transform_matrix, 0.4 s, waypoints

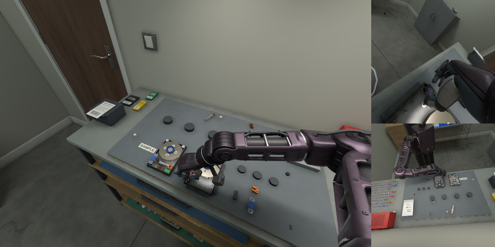R 391 -25 877, -1 -1 -100, 24 97 -1, 7, tips 15 25 91, 15 53 92, 5 37 60, -8 34 53, -18 34 47. Base. Camera 134 -6 1369, 73 -3 -68, -5 -100 0
matrix: -0.970 0.244 -0.011 0.391 0.244 0.970 -0.012 -0.025 0.008 -0.014 -1.000 0.877; gripper: 0.007; thumb: 0.015 0.025 0.091; index: 0.015 0.053 0.092; middle: 0.005 0.037 0.060; ring: -0.008 0.034 0.053; little: -0.018 0.034 0.047
base: 0.000 0.000 0.000

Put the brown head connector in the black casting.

matrix: -0.970 0.244 -0.012 0.391 0.244 0.970 -0.012 -0.027 0.009 -0.015 -1.000 0.879; middle: 0.005 0.037 0.062; ring: -0.008 0.034 0.055; little: -0.018 0.034 0.049
